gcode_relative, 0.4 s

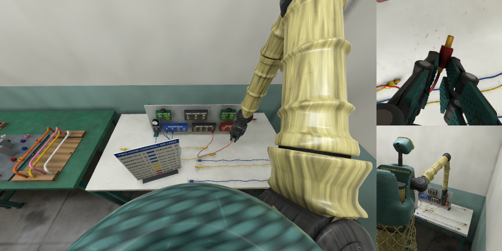R 530 -476 152, 5 -6 -100, -72 -70 0, 14. Base. Head -16 49. Camera 126 -22 873, 63 -18 -75, -28 -96 0

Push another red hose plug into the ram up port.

G91 G1 X13.5 Y23.6 Z-6.4 A0.4 B0.2 C16.2 S0.1
